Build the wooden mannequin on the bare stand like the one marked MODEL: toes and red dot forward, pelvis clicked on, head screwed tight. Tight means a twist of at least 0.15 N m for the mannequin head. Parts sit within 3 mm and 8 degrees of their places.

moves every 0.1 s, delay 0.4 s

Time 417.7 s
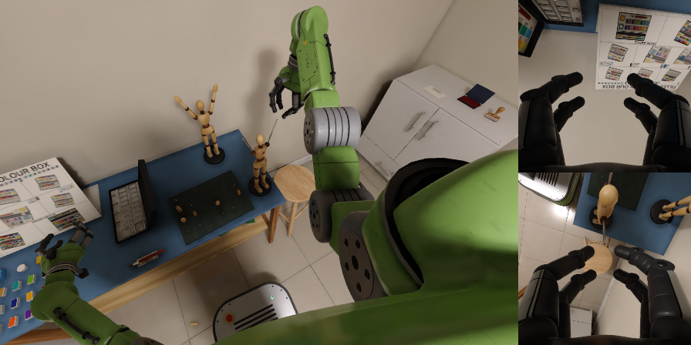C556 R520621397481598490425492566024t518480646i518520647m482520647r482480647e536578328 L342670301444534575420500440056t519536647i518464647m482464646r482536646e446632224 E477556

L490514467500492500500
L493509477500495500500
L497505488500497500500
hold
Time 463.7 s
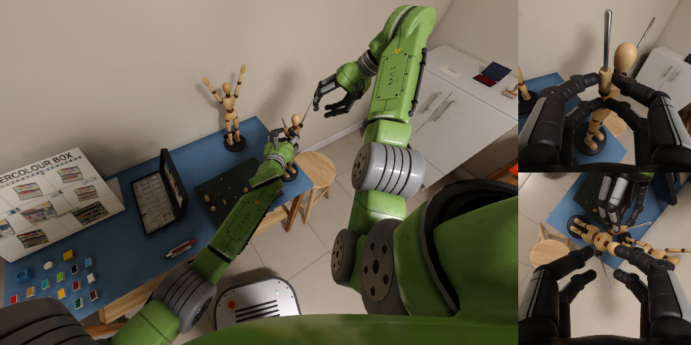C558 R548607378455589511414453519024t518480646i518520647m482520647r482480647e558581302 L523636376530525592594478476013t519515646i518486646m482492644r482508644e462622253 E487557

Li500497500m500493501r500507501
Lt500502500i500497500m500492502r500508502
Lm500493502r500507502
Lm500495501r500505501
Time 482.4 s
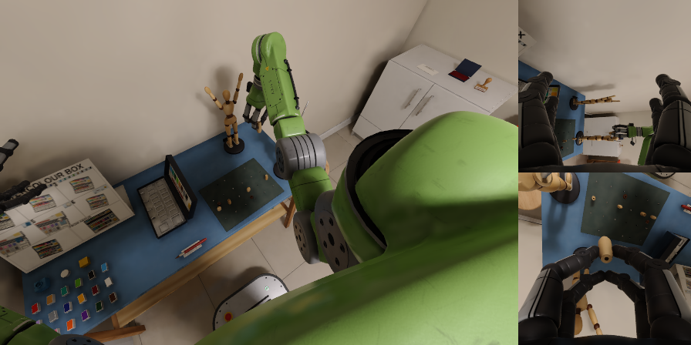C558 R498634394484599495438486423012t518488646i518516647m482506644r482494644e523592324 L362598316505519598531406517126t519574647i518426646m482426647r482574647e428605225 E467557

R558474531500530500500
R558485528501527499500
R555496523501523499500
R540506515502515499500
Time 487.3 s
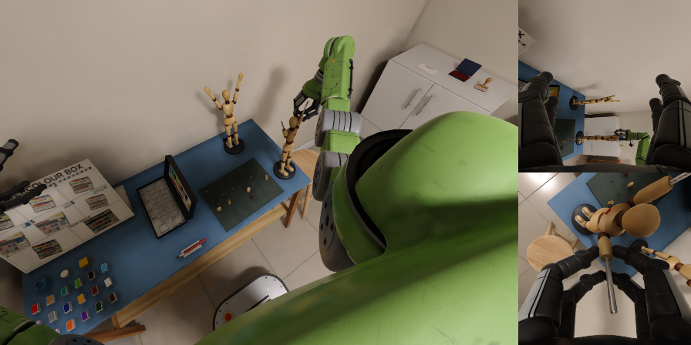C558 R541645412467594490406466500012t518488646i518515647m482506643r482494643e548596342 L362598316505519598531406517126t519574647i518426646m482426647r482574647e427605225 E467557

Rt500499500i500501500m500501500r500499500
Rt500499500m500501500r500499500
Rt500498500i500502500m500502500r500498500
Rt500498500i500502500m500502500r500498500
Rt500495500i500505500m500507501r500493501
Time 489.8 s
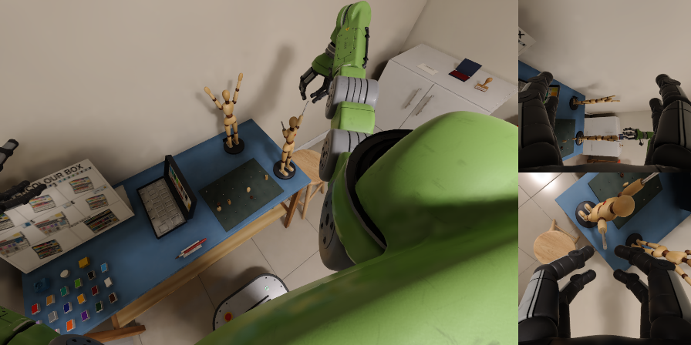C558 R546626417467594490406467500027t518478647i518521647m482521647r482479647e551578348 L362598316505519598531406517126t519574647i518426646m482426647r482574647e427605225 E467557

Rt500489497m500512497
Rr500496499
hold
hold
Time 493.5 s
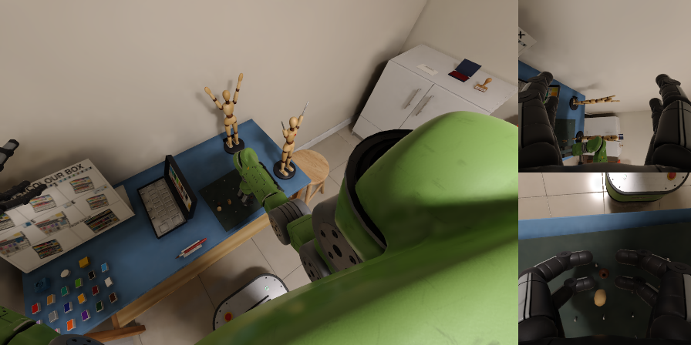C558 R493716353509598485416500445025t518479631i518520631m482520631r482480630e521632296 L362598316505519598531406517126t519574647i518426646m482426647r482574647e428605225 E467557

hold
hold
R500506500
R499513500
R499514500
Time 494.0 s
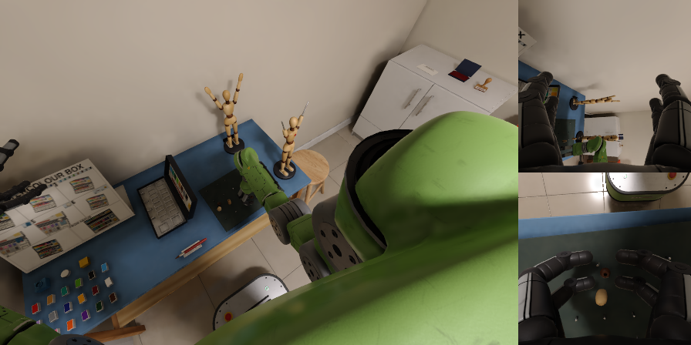C558 R494716353509598485416500446025t518479631i518521631m482520631r482480630e521632297 L362598316505519598531406517126t519574647i518426646m482426647r482574647e428605225 E467557

R500511500
R501508500501500500500
R501506499t500503500i500497500m500497500r500503500
Rt500505500i500495500m500495500r500505500
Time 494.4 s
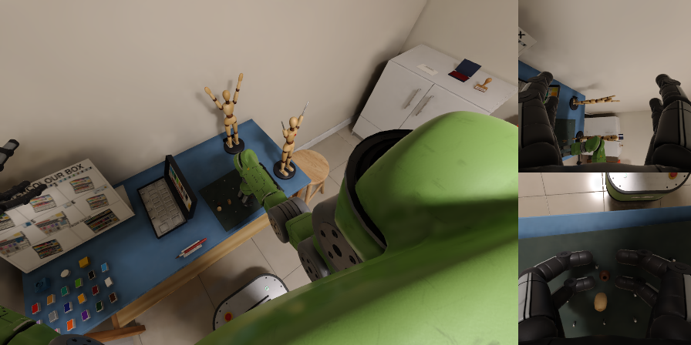C557 R493720354509598485416500445025t518479631i518521631m482520631r482480630e520632298 L362598316505519598531406517126t519574647i518426646m482426647r482574647e428605225 E467557

Rt500505500i500495500m500495500
R501500499t500504500i500495500m500496500r500504500
Rt500500499i500497499m500497499r500502499
Rt500501498i500496498m500496498r500504498
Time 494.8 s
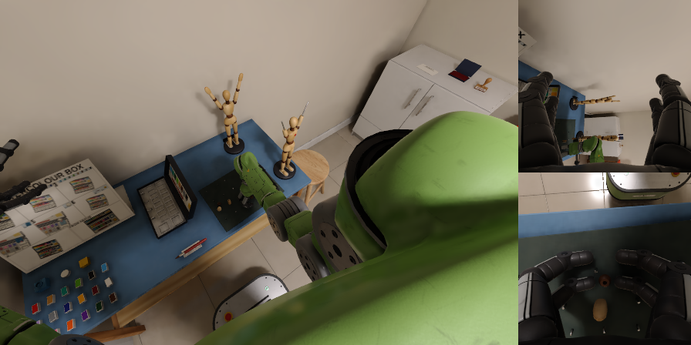C558 R493723354510599486416500446023t518481631i518519631m482519631r482481630e520632299 L362598316505519598531406517126t519574647i518426646m482426647r482574647e428605225 E467557

Rt500501498i500496498m500496498r500504498
Rt500502499
hold
R501494500
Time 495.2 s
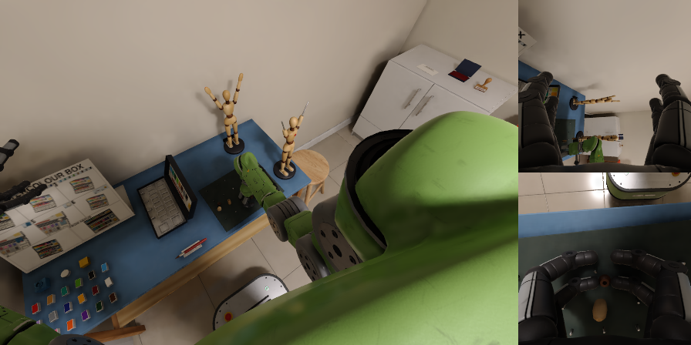C558 R493723354509599486416500446014t518485630i518514630m482515630r482485630e520632299 L362598316505519598531406517126t519574647i518426646m482426647r482574647e428605225 E467557

R501488500t500500502i500503502m500500501r500501501
R500479501
R501472501r500501501
R501457506502500501500
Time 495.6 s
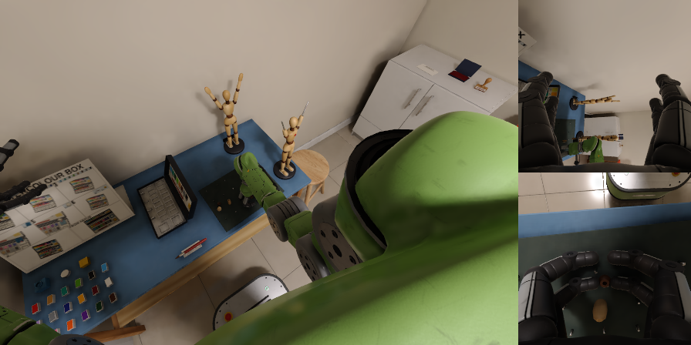C558 R493723354510599486416500446009t518487629i518511629m482514630r482486630e520632299 L362598316505519598531406517126t519574647i518426646m482426647r482574647e428605225 E467557

R502446510503498501500
R503438515503491501500
R504437518503483502500m500498500
R505436520502476502500
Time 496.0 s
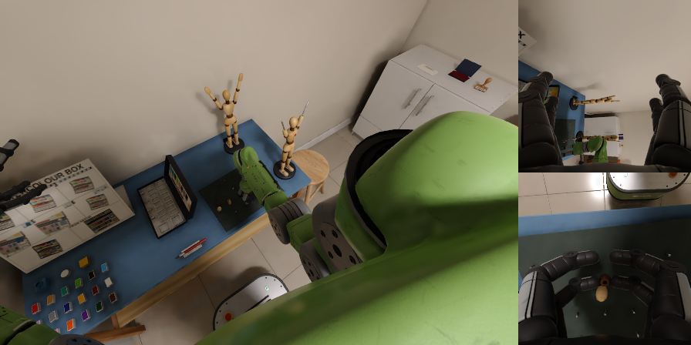C558 R493713354509599486416500446011t518486631i518514631m482515631r482485631e521631297 L362598316505519598531406517126t519574647i518426646m482426647r482574647e428605225 E467557

R507436521502472502500m500498499r500502499
R509436522502471503500
R510437522502472504500
R512436523502472504500
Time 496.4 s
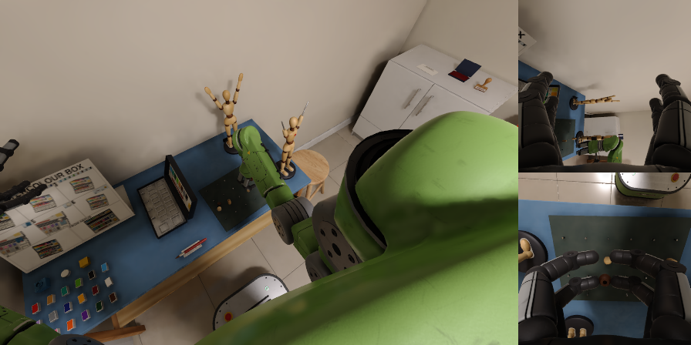C557 R494688361507600493426501433012t518486631i518514631m482515631r482485631e522626295 L362598316505519598531406517126t519574647i518426646m482426647r482574647e428605225 E467557

R513437524502472505500m500498499
R516438524501472505500r500503499
R519439524501472505500
R523441525502472506500
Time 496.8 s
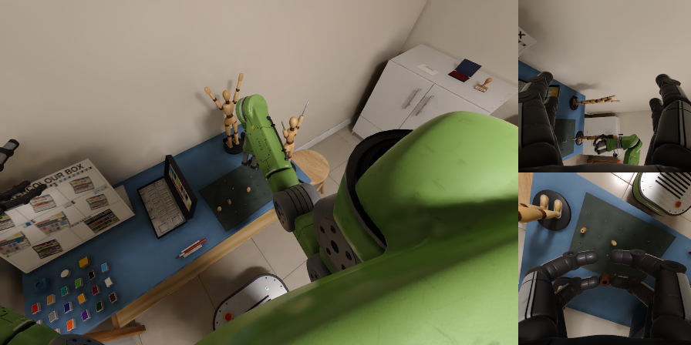C558 R497662370504600500458501409012t518486631i518514631m482514631r482485631e522615299 L362598316505519598531406517126t519574647i518426646m482426647r482574647e428605225 E467557

R527444525502471506500e511462527 Le499501501
R533447526501471506500m500498498r500503498
R538453528501472506500
R547465531501472506500e522467537
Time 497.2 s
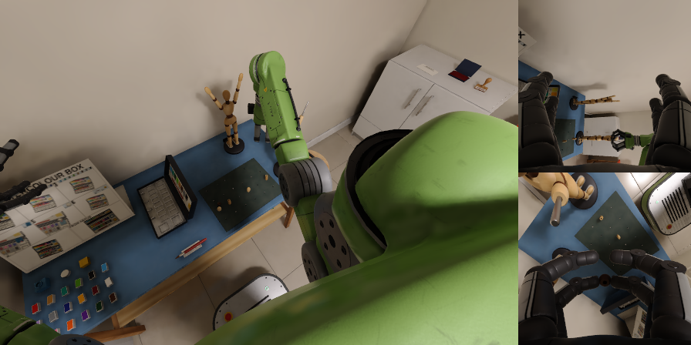C558 R504637381496600502497502400012t518486631i518514631m482514631r482486631e524599307 L362598316505519598531406517126t519574647i518426646m482426647r482574647e428605225 E467557

R552478533500472505500e525475541 Le499502501
R554496535500472505500m500497499r500502499e527484544
R553509536500472505500e528489544
R545520533500475503500 Le499498500
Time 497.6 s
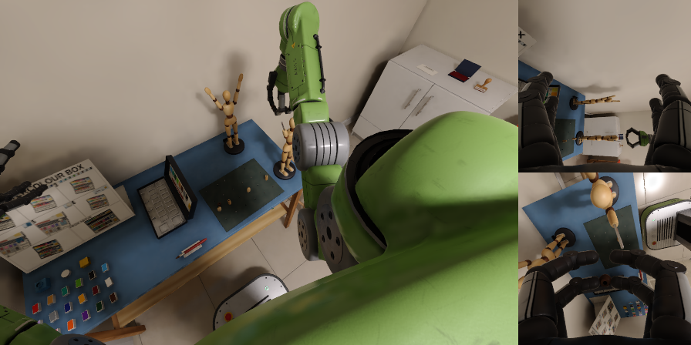C558 R517617392486599499536504407012t518486631i518514631m482515630r482486630e530582318 L362599316505519598531406517126t519574647i518426646m482426647r482574647e428606225 E467557

R536523530501478501500
R523521522502483500500m500497499
R514518514503489500500
R505510507503494500500
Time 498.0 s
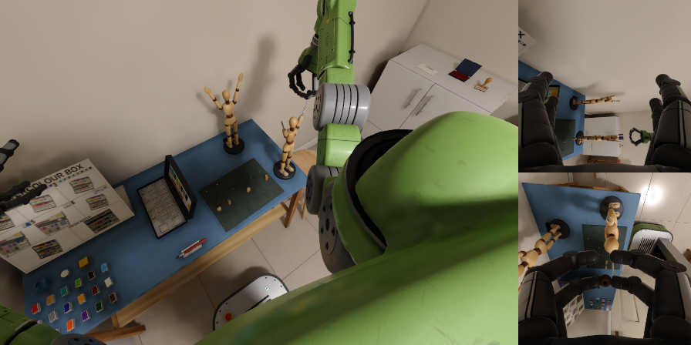C558 R539616407481598490569506428012t518486631i518514631m482515630r482486630e541572335 L362598316505519598531406517126t519574647i518426646m482426647r482574647e427606225 E467557

hold
R499501499
R499501498501500499500
hold
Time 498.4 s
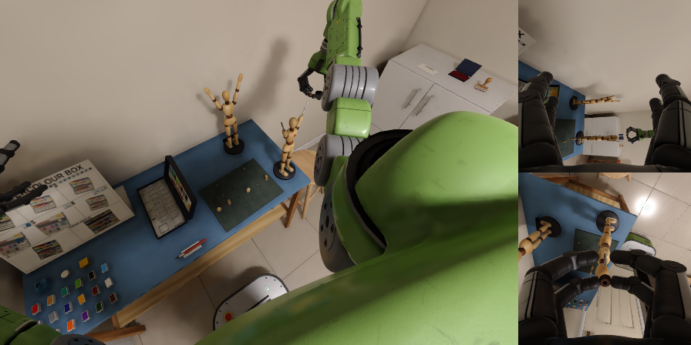C558 R548625415482597486582508444012t518486631i518514631m482514630r482486630e547570346 L362599316505519598531406517126t519574647i518426646m482426647r482574647e427606224 E467557

Rm500496500
hold
Rm500496499
hold
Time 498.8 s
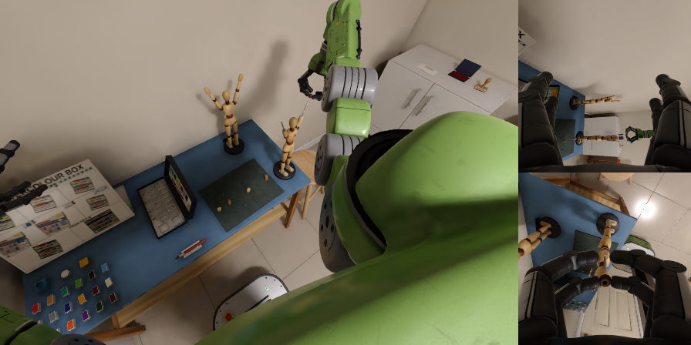C558 R548626416483598487583508445012t518486631i518514631m482514630r482486630e547571347 L362599316505519598531406517126t519574647i518426646m482426647r482574647e427606225 E467557

hold
R500503499499499499500
R500508499498499498500m500497498
R499509499499499498500
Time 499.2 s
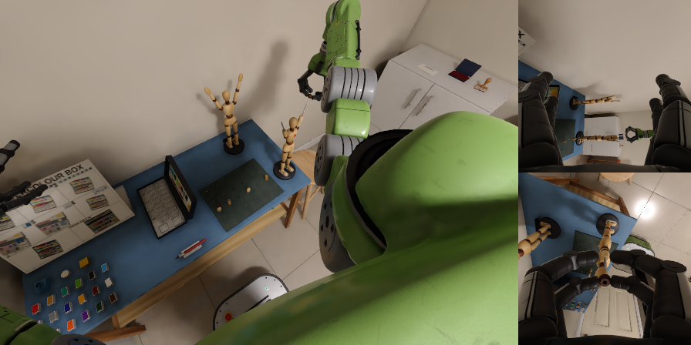C558 R548626416483598487583508445012t518486631i518514631m482514631r482486630e547571347 L362599316505519598531406517126t519574647i518426646m482426647r482574647e427606225 E467557

R498506498
R499502497500500499500
Rr500503499
hold
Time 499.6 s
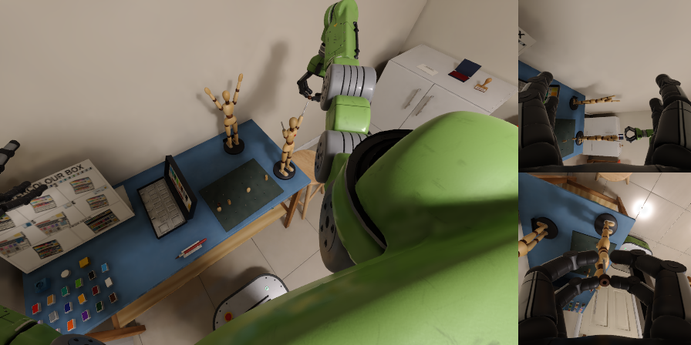C558 R548628416484598485584505446012t518486631i518514631m482514631r482485631e547571348 L362599316505519598531406517126t519574647i518426646m482426647r482574647e427606225 E467557

hold
hold
hold
R499499497m500498498r500504499
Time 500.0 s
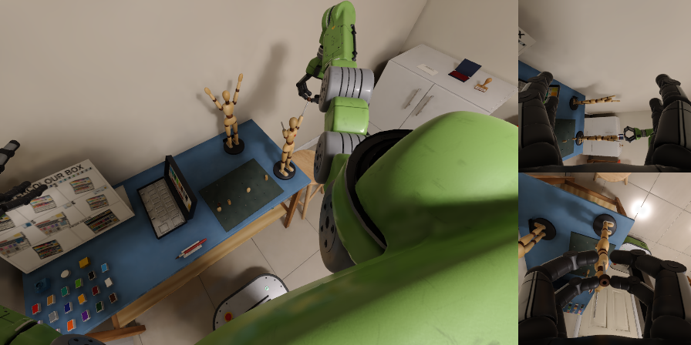C558 R548630416486598485584504446012t518486631i518514631m482514631r482485631e546572348 L362599316505519598531406517126t519574647i518426646m482426647r482574647e427606225 E467557

R498499496
hold
hold
hold
R501499498
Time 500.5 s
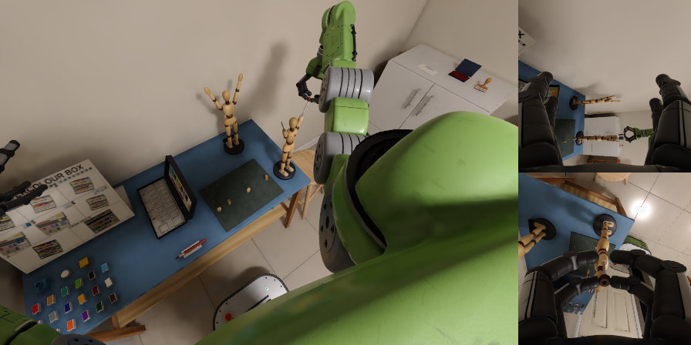C558 R548630415486598485584504446012t518486631i518514631m482514630r482486631e546572348 L362599316505519598531406517126t519574647i518426646m482426647r482574647e427606225 E467557

hold
R501499498m500497499
hold
hold
Rm500496499
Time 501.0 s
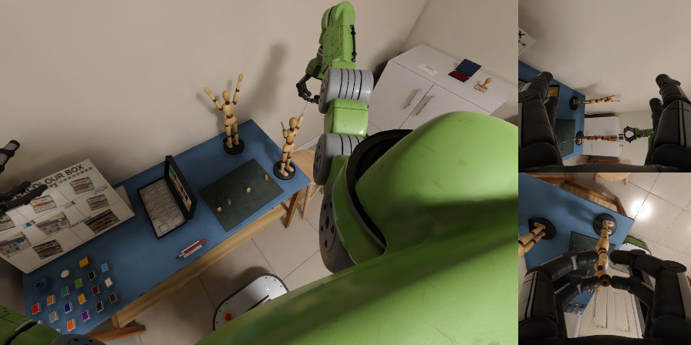C558 R548630415486598485584504446012t518486631i518514631m482514630r482486631e546572348 L362599316505519598531406517126t519574647i518426646m482426647r482574647e427606225 E467557

hold
R499500498r500503498
R498502497
R498503497
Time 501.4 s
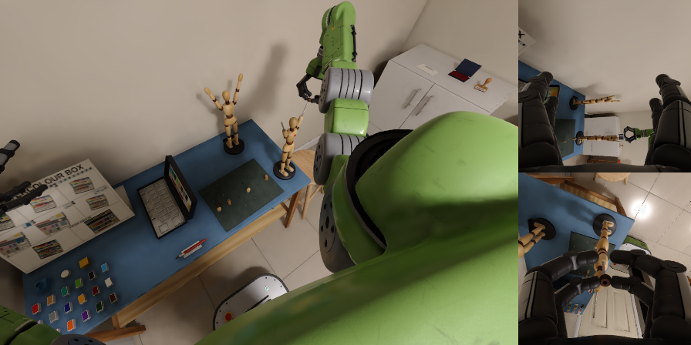C558 R548630415486598485584504446012t518486631i518514631m482515630r482486631e546572348 L362599316505519598531406517126t519574647i518426646m482426647r482574647e427606225 E467557

R498503497
R499500497
hold
hold
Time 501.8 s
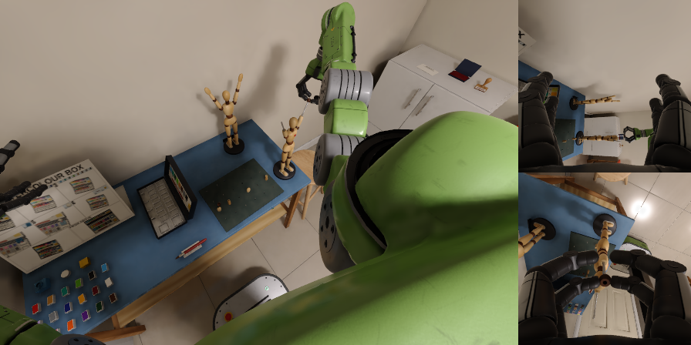C558 R547631415486598485584504446012t518486631i518514631m482514631r482486631e546573348 L362599316505519598531406517126t519574647i518426646m482426647r482574647e427606225 E467557

Rr500503498
R499501497
R497510495
R494520492
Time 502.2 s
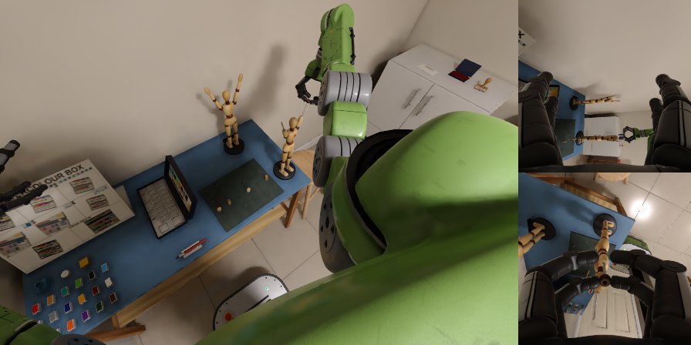C558 R547631415486598485584504446012t518486631i518514631m482514631r482486631e546574347 L362599316505519598531406517126t519574647i518426646m482426647r482574647e427606225 E467557

R492525491
R492524491m500496498
R494518492r500503499
R496511494
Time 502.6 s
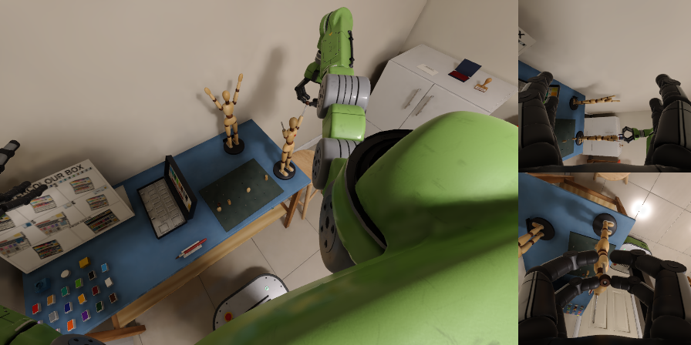C558 R546634414486598485584504446012t518486631i518514631m482514631r482486630e545575347 L362599316505519598531406517126t519574647i518426646m482426647r482574647e427606225 E467557

hold
hold
R500499498r500503499
hold
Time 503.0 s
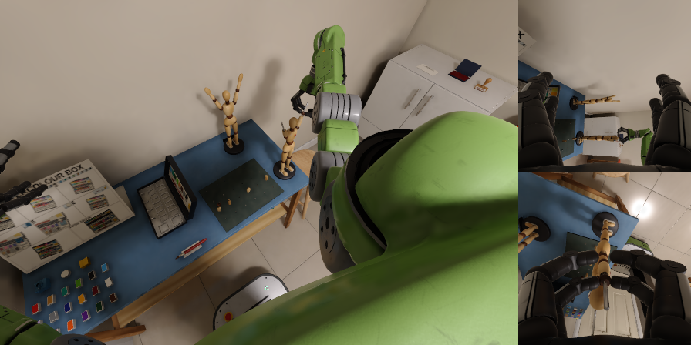C558 R544643411486598485584504446012t518486631i518514631m482514631r482486630e544584344 L362599316505519598531406517126t519574647i518426646m482426647r482574647e427606225 E467557

Rt500497500i500503500m500499499r500500499
Rt500494500i500506500m500503499r500497499
Ri500505500m500504499r500496499
Rm500505499r500496500
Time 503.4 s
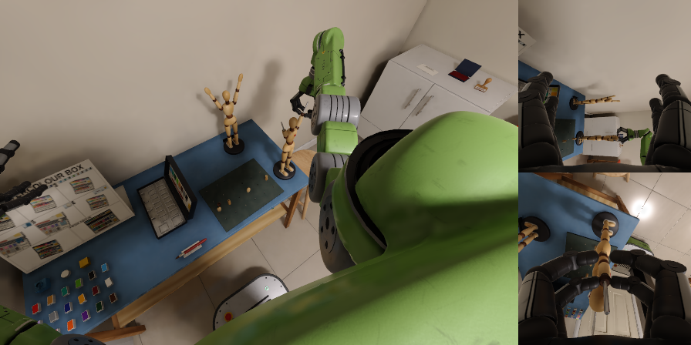C558 R544644411486598485584504446012t518486631i518514631m482514630r482486631e544586344 L362599316505519598531406517126t519574647i518426646m482426647r482574647e427606225 E467557

Rm500504501
Rm500502501
R500498498
R502491500
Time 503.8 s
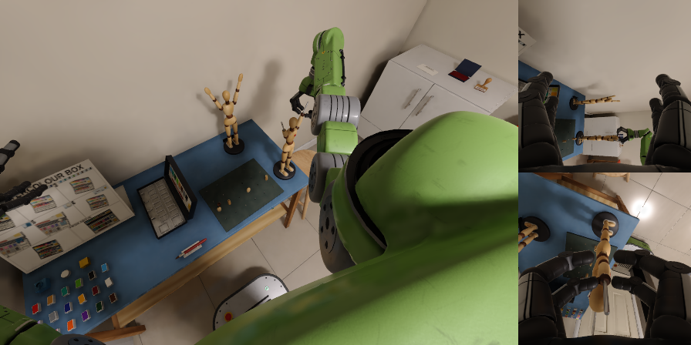C558 R544644411486598485584504446022t518481631i518519631m482517630r482483630e544586344 L362599316505519598531406517126t519574647i518426646m482426647r482574647e427606225 E467557

R504483503
R507475505
R507472505
R506476504
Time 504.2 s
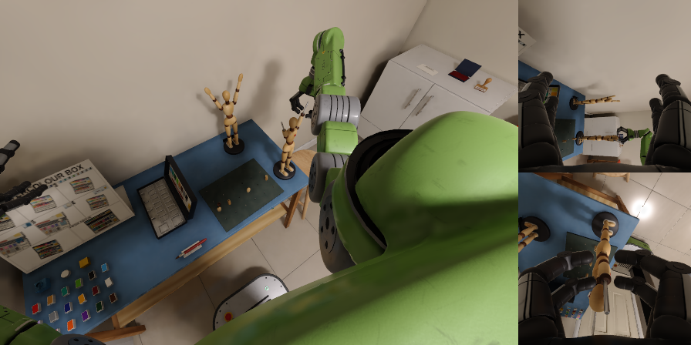C558 R544644411486598485584504446023t518480631i518519631m482519630r482481630e544585344 L362599316505519598531406517126t519574647i518426646m482426647r482574647e427606225 E467557

R505482503
R503490500
hold
hold
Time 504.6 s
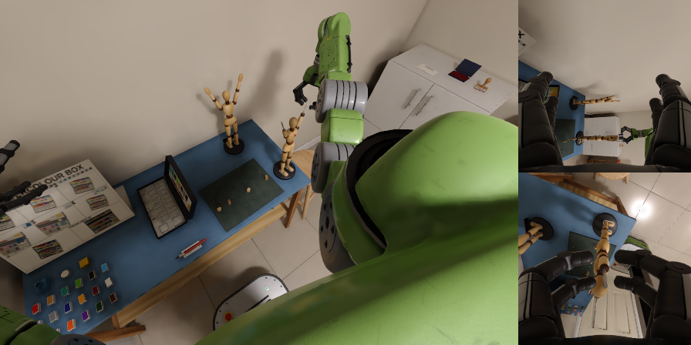C558 R546634414485598485584504446023t518480631i518519631m482519630r482481630e545578346 L362599316505519598531406517126t519574647i518426646m482426647r482574647e427606225 E467557

hold
Rt500498502i500502502m500502503r500498503
Rt500487510i500514510m500513511r500486511
Rt500470516i500534517m500533517r500467517
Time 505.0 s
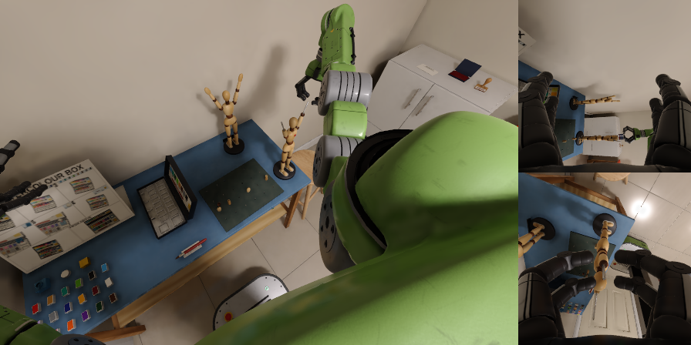C558 R547631415486598485584504446023t518480631i518519631m482519630r482481630e546574347 L362599316505519598531406517126t519574647i518426646m482426647r482574647e427606225 E467557

Rt500458514i500543514m500542514r500458514
Rt500463506i500538506m500538506r500462506
Rt500474499i500526499m500526499r500474499
Rt500487498r500486498
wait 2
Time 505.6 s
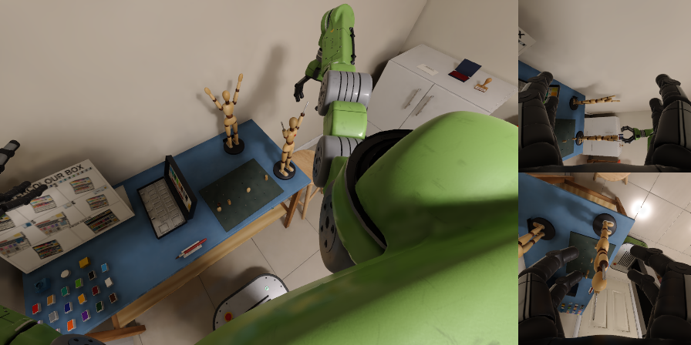C558 R547631415486598485584504446080t518453647i518548647m482548647r482452647e546574347 L362599316505519598531406517126t519574647i518426646m482426647r482574647e427606225 E467557

Rm500501500
Rt500503500i500498500m500498500r500503500
R494497491t500511500i500493500m500492500r500508500
R487494481t500513500i500488500m500488500r500513500
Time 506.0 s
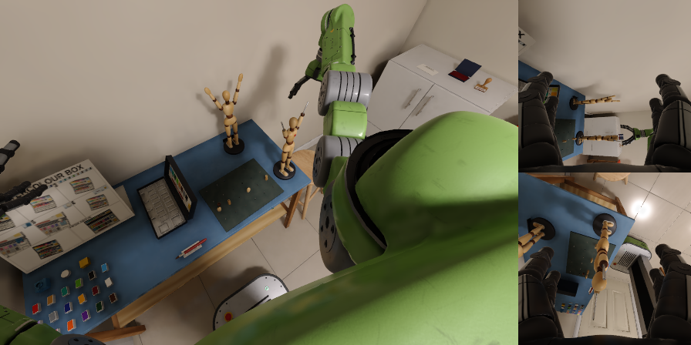C558 R547631415486598485584504446126t518426646i518574647m482573647r482426646e546574347 L362599316505519598531406517126t519574647i518426646m482426647r482574647e427606225 E467557

R478494470502497499500t500511500i500488500m500489500r500512500e486519473 Le499501501
R472496463503493499500t500507500i500489500m500489500r500512500
R465501458504490498500t500505500i500489500m500489500r500512500
R460507454504488497500t500504500i500489500m500489500r500512500
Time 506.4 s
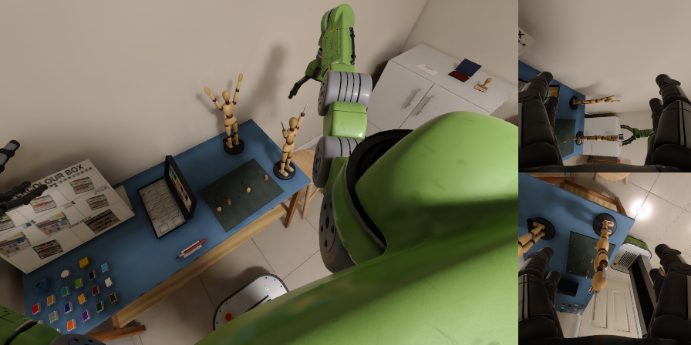C558 R547631414486598485584504446125t518430647i518571647m482570647r482429647e545574346 L362599316505519598531406517126t519574647i518426646m482426647r482574647e427606225 E467557

R456515452505487497500t500505500i500489500m500489500r500512500
R456523453506487497500t500507500i500489500m500489500r500512500
R456528455506487497500t500508500i500489500m500488500r500512500e482540452 Le499499501
R456532457506487498500t500509500i500488500m500488500r500512500
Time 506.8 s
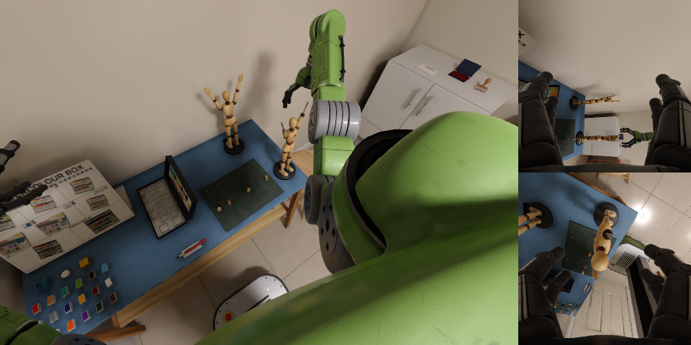C558 R536630401488599490588505453098t518443647i518557647m482556647r482445647e539583332 L362599316505519598531406517126t519574647i518426646m482426647r482574647e427607225 E467557

R456535459506486498500t500509500i500488500m500488500r500512500
R457537462506486498500t500509500i500488500m500488500r500512500
R459541464506487498500t500509500i500488500m500488500r500512500
R460544466506487499500t500511500i500488500m500488500r500512500
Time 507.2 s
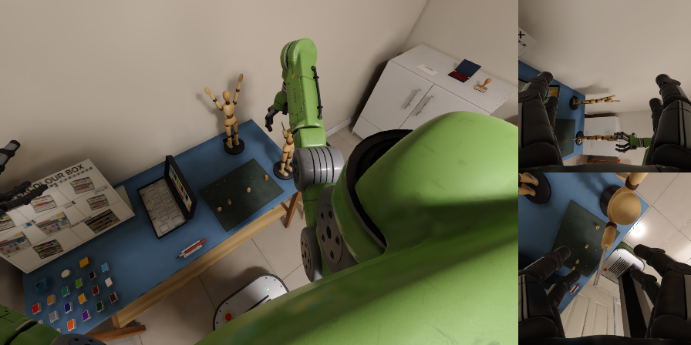C557 R519638383495600498595505470078t518450647i518544647m482543647r482459647e530597311 L362599316505519598531406517126t519574647i518426646m482426647r482574647e428606225 E467557

R462545468505487499500t500512500i500489500m500494500r500505500
R463547470505487499500t500512500i500494500m500494500r500505500
R463549472505487499500t500513500i500496500m500496500
R465551475505487500500t500502499i500495498m500494498r500506498
